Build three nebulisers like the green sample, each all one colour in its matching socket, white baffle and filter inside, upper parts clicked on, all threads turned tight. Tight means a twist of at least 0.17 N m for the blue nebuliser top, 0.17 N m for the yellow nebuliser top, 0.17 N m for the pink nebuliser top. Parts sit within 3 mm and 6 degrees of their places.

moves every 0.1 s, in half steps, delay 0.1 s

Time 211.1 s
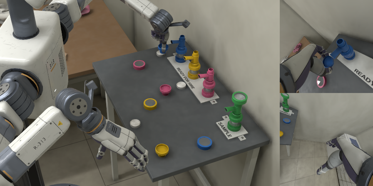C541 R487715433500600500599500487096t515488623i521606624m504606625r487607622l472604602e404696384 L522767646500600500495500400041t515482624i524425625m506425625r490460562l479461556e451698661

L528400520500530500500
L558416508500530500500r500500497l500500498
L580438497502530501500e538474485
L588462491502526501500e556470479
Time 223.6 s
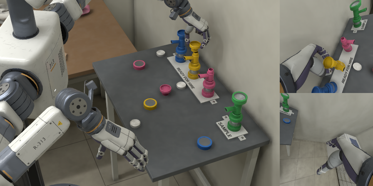C541 R487715433500600500599500487096t515488623i521606624m504606625r487607622l472604602e404696385 L555751617500600500403500526041t514486624i523429626m506430625r490458556l478458551e458691658

L504502498504500498500
L504502498
L504502498504500498500
L505502499t501484498m500509497
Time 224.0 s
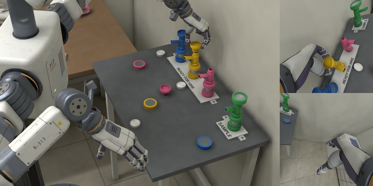C541 R487715433500600500599500487096t515488623i521606624m504606625r487607622l472604602e404696385 L556751617501600502403501526041t514486624i523429626m506430625r490458556l478459551e459691658

L503506499
L500510500
L500512500
L500512500
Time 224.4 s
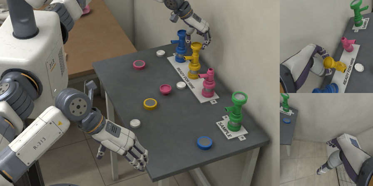C541 R487715433500600500599500487096t515488623i521606624m504606625r487607622l472604602e404696385 L557752617502600503403501526041t514486624i523430626m506430625r490458556l478459551e459691658

L500510500
L500510500
L500510500
L500510500
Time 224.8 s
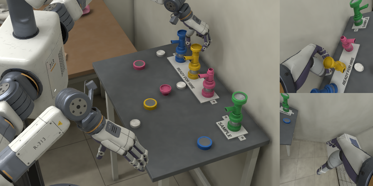C541 R487715433500600500599500487096t515488623i521606624m504606625r487607622l472604602e404696385 L557754617502600503403501526041t514486624i523430626m506430625r490458556l478458551e459692658

L500510500t502484498
L500508500
hold
hold
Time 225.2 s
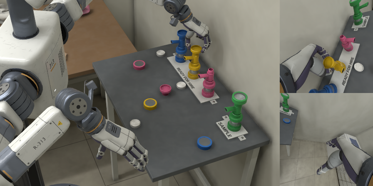C541 R487715433500600500599500487096t515488623i521606624m504606625r487607622l472604602e404696385 L557756617502600503404501526041t515486624i523430626m506431625r490458556l478458551e460692658

L500504500t501492499i499504499m500505498
L500506500t499500500i500501500m500501500
Lt500502500i500498500m500498500
L499502502t500503500i500495500m500495500
L499492502t500509500i500485500m500485500r500501502l500501501
L498476499t500512500i500483500m500481500r500503503l501503503
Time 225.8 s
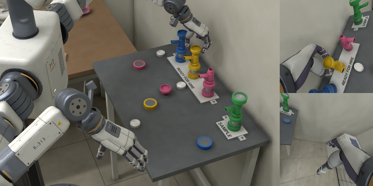C541 R487715433500600500599500487096t515488623i521606624m504606625r487607622l472604602e404696385 L557756617502600503404501526046t515489624i523427626m506428625r490458556l478458551e460692658

L492458491t500506500i500488500m500486500r500502506l500502505
L480452482t501500500m500494500r500501504l500501503
L458474465t500497500r500500503l500500502
L438506448499500502500m500501500r500500502l501500502
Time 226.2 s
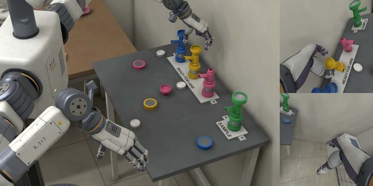C541 R487715433500600500599500487096t515488623i521606624m504606625r487607622l472604602e404696385 L555750615502600503404501526071t515497624i523412626m506411625r490460561l478461555e458691658

L426536439r500500502
L426550439497500501500r500500502
L426562439496500502500r500500502l500500502
L430564441r500500502
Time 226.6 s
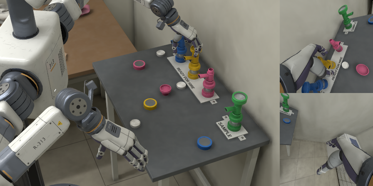C541 R487715433500600500599500487096t515488623i521606624m504606625r487607622l472604602e404696384 L540756603502600502403501526068t515495624i523412626m506412625r490460564l479461557e452695661

L435572444l500500502
L441578450497500501500
L452582459496500502500
L464578470
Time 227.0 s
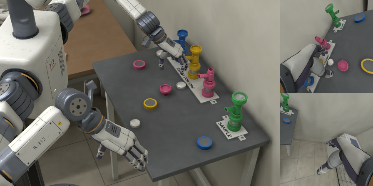C541 R487715433500600500599500487096t515488623i521606624m504606625r487607622l472604602e404696384 L527770592501600500403501526068t515495624i523412626m506412625r490460566l479461559e454698660

L479564481
L491544492
L498520499
hold
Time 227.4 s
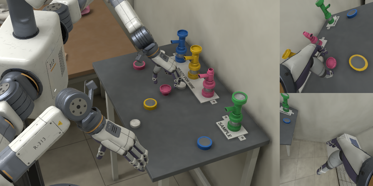C541 R488715433500600500599500487096t515488623i521606624m504606625r487607622l472604602e404696385 L524782589500600500403500526068t515495624i523412626m506412625r490460566l479461559e457700659

L502500501
hold
hold
hold
L500508500t500495500i500504500m500505500
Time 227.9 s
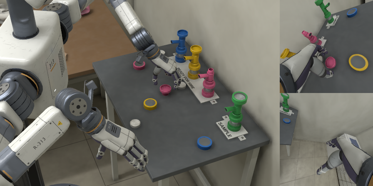C541 R487715433500600500599500487096t515488623i521606624m504606625r487607622l472604602e404696385 L524782589500600500403500526068t515495624i523412626m506412625r490460566l479461559e457700659

L500518500
L500524500m500505500
L500522500t500496500i500504500m500505500
L500514500t500496500i500504500m500505500
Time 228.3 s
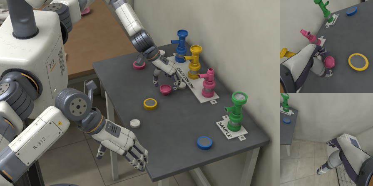C541 R487715433500600500599500487096t515488623i521606624m504606625r487607622l472604602e404696385 L524785589500600500403500526059t515491624i523415626m506417625r490460566l479461559e459701658

Lt500496500i500504500m500505500
Lt500496500i500504500m500505500
L500500500t500496500i500505500m500505500
Lt500496500i500505500m500505500
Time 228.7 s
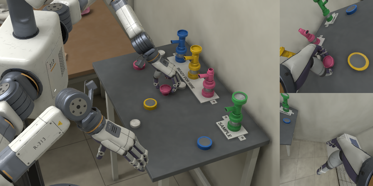C541 R487715433500600500599500487096t515488623i521606624m504606625r487607622l472604602e404696385 L524786589500600500403500526049t515486624i523421626m506423625r490460566l479461559e459701658

L500498500t500496500i500506500m500505500
L500488500t500501500i500506500m500501500
L502474501i500506500
L509448501t500495499i500502499m500502499
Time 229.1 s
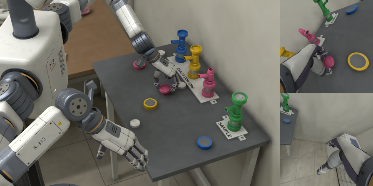C541 R488715433500600500599500487096t515488623i521606624m504606625r487607622l472604602e404696385 L524785589500600500403500526044t515486625i523427626m506427626r490460566l479461559e458701659

L519426499t501487498i500502499m500505498r500499498l500500498
L539412497t501482498i500505499m500507498r500500497l501500497
L555410497t501484498m500507498
L572416495i499508499m500508498r500500497l501499497
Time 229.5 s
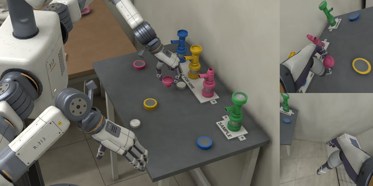C541 R487715433500600500599500487096t515488623i521606624m504606625r487607622l472604602e404696385 L529770589500600500403500526041t515483624i524426626m506427625r490460563l479461557e458697659

L583426497r500500497
L591432494l500500498
L593440495r500500497l500500498e554468466
L597444496e558464459
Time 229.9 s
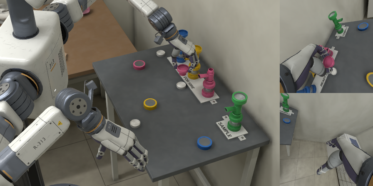C541 R487715433500600500599500487096t515488623i521606624m504606625r487607622l472604602e404696384 L543757588500600500403500526041t515483624i524427626m506427625r491460561l479460555e464694655

L596450497r500499497l500499498
L590468496
L574488496
L547510499r499499499l500499499
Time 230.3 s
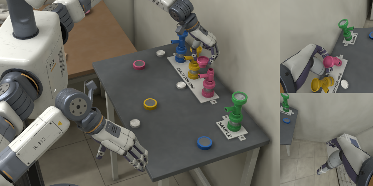C541 R487715433500600500599500487096t515488623i521606624m504606625r487607622l472604602e404696384 L564748587499600500403500526041t515483624i524427626m506427625r491459557l479460552e478688645

L521520500501500498500
L503518502
Lr500499499l500499499
L500500500
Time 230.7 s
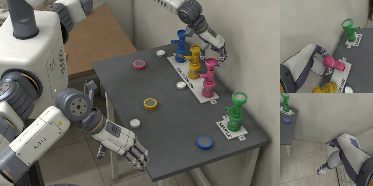C541 R487715433500600500599500487096t515488623i521606624m504606625r487607622l472604602e404696384 L568750587500600500403500526041t515483624i524427626m506427625r490458557l478459552e480689644

hold
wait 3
L500500500
L503502499
L505506499
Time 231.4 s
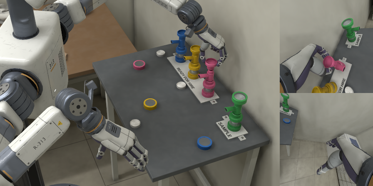C541 R487715433500600500599500487096t515488623i521606624m504606625r487607622l472604602e404696385 L568750587500600500403500526041t515483624i524427626m506427625r490458556l478458551e480689644

L503508499
L502510501
L499510502
L500512500
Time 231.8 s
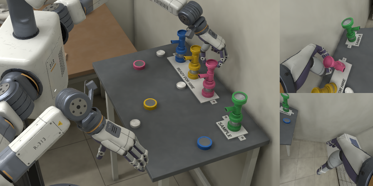C541 R487715433500600500599500487096t515488623i521606624m504606625r487607622l472604602e404696385 L569752587500600500404500526041t515483624i524427626m506427625r490458556l478458551e480690643

L500510500
L500510500
L500510500
L500512500
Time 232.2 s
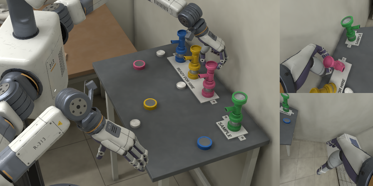C541 R487715433500600500599500487096t515488623i521606624m504606625r487607622l472604602e404696385 L569754587500600500404500526041t515483624i524427626m506427625r490458556l478458551e481690643

L500512500
L500508500
L500504500
hold
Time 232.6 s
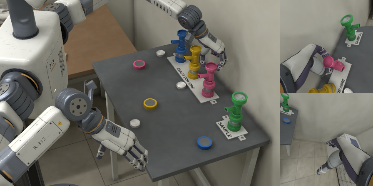C541 R487715433500600500599500487096t515488623i521606624m504606625r487607622l472604602e404696385 L569756587500600500403500526041t515483624i524427626m506427625r490458556l478458551e481691643

hold
L500502500t501493499i499504499m500504499
L500500500t501500500i500501500m500501500
Lt500502500i500498500m500498500
L502498501t500504500i500495500m500495500
L500488500t500509500i500488500m500488500r500501502l500501501
L498472503t500507500r500503503l501502505
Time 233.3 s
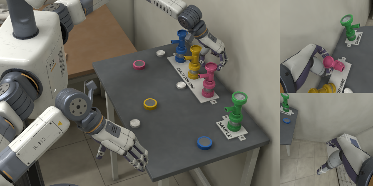C541 R487715433500600500599500487096t515488623i521606624m504606625r487607622l472604602e404697385 L569755587500600500403500526052t515488624i524421626m506422625r490458556l478458551e481691643

L486454520499498497500t500503500i500494500r500502506l500502503e479482516
L472444541500496500500i500499500m500498500l501502506
L456450565500490500500i500501500r500500503
L443462583500486500500r500500502l501501504
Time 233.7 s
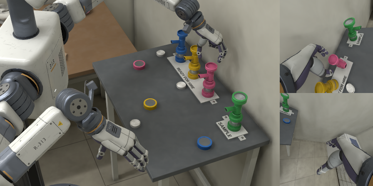C541 R487715433500600500599500487096t515488623i521606624m504606625r487607622l472604602e404696385 L564746594500600500403500523061t515491624i524415626m506415625r490460562l479461557e473688649

L439474594500482500500r500500502
L437480593499480502500r500500502
L436486595499478502500r500500502
L437486593500478500500r500500502
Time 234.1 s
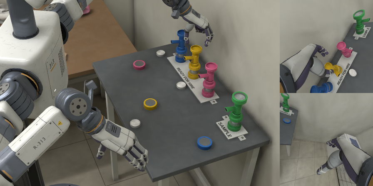C541 R487715433500600500599500487096t515488623i521606624m504606625r487607622l472604602e404696385 L552741612501600499400501510061t515491624i524416626m506415625r490460565l479461559e456692659

L436486595502478501500
L437488593502478501500
L436498595501478503500
L437508593499478502500
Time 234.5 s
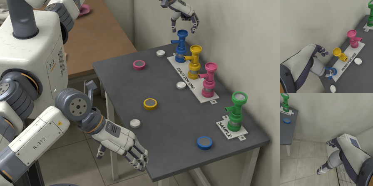C541 R487715433500600500599500487096t515488623i521606624m504606625r487607622l472604602e404696384 L539739631501600500400501494061t515491624i524416626m506415625r490460566l479461559e439699665

L439524590499478502500
L444540586500478500500e425544503
L450558575502480501500
L458572566500480500500
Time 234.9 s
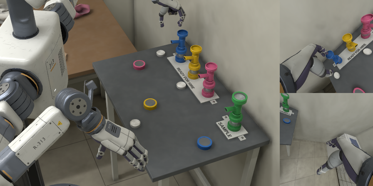C541 R487715433500600500599500487096t515488623i521606624m504606625r487607622l472604602e404696384 L528746648501600500402500480061t515491624i524416626m506415625r490460566l479461559e424707666

L465588554502478501500
L472600541502478501500
L479608529500478500500
L484610523500480500500e500500500
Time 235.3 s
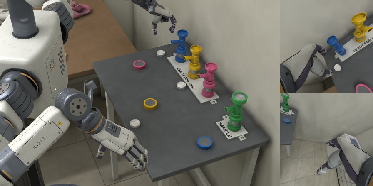C541 R487715433500600500599500487096t515488623i521606624m504606625r487607622l472604602e404696385 L522762656500600500406500467061t515491624i524416626m506415625r490460566l479461559e418709665

L491604516500486500500e517486503
L495594509500490500500e528474504
L499572502e533478503
L500548500e527486502
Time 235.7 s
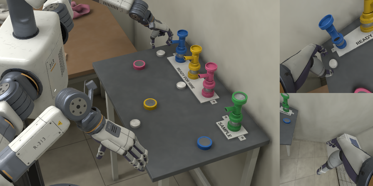C541 R488715433500600500599500487096t515488623i521606624m504606625r487607622l472604602e404696385 L520784659500600499409500458061t515491624i524416626m506415625r490460566l479461559e422706666

L500522500e513492501
hold
hold
hold
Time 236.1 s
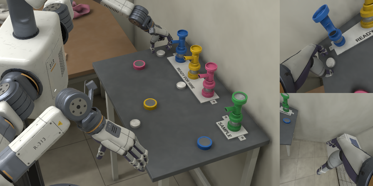C541 R487715433500600500599500487096t515488623i521606624m504606625r487607622l472604602e404696385 L520787659500600500409500458061t515491624i524416626m506415625r490460566l479461559e423705666

hold
L501508498t500495500i500504500m500505500
L501516498
L500522500t500495500i500504500m500505500
L500520500t500496500i500505500m500505500e515490502
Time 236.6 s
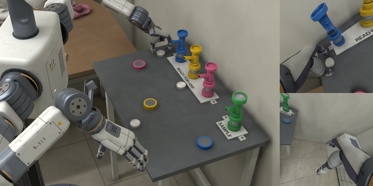C541 R487715433500600500599500487096t515488623i521606624m504606625r487607622l472604602e404696385 L520789659500600500409500458052t515487624i524419626m506420625r490460566l479461559e425704666

L500514500t500496500i500505500m500505500
Lt500496500i500505500m500505500
L500500500t500496500i500506500m500505500
Lt500496500i500506500m500505500
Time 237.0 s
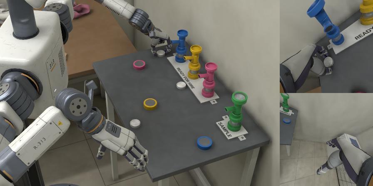C541 R487715433500600500599500487096t515488623i521606624m504606625r487607622l472604602e404696385 L520791659500600500409500458041t515482624i524426626m506426625r490460566l479461559e426703666

Lt500496500i500506500m500505500
L500498500t499496500i500506500m501505500
L500486500t499500500i500502500m501505500
L500468500t500495499i499503499m500501499
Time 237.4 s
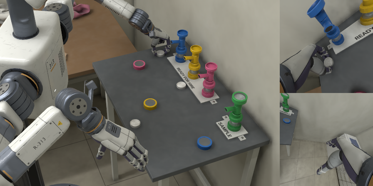C541 R487715433500600500599500487096t515488623i521606624m504606625r487607622l472604602e404696385 L520791659500600500409500458035t515481625i524431626m506430626r490460566l479461559e426703666

L501438498500504500500t501489498i499504498m499502498r500499498l500499498
L504412498500508500500t502485497i499506498m499504498r500500497l501500497
L506392497500514500500r500500497l501500497
L510382494500516500500i499507499m500506499r500500497l501500497e473506498
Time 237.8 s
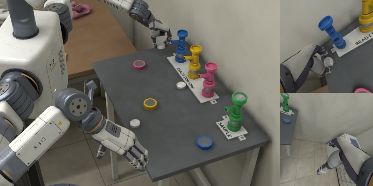C541 R487715433500600500599500487096t515488623i521606624m504606625r487607622l472604602e404696385 L521777659500600500408500461034t515479624i524430625m506430625r490460564l479461557e421703666

L519382490500518500500r500500497e491506499
L530388485500518500500t501488498r500500497l500500498e513502501
L550406473500518500500i499508498r500500497l500500498e546494501
L569428464499516502500
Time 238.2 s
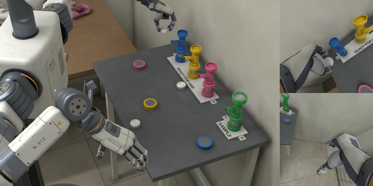C541 R487715433500600500599500487096t515488623i521606624m504606625r487607622l472604602e404696384 L526752656500600500403500474034t516479624i524430626m506431625r490460560l479461554e421704666

L585460456499516502500
L585488456500512500500m500505498r500499498l500499499
L560512468500508500500
L533520482
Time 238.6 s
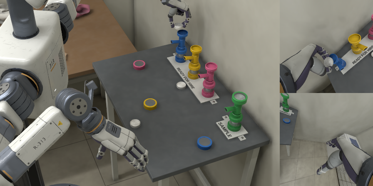C541 R488715433500600500599500487096t515488623i521606624m504606625r487607622l472604602e404696385 L542748648499600500401499483034t515480624i523431625m506431625r491459558l479460552e437700665

L510516494i500507499r499499499l500499499
hold
L500502500501500498500
Lr500499499l500499499
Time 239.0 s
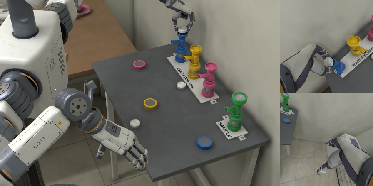C541 R487715433500600500599500487096t515488623i521606624m504606625r487607622l472604602e404696384 L543750647500600500401500483034t515480624i524431626m506431625r490459557l478459551e439700665

hold
hold
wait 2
L503502502499500502500
L504504500
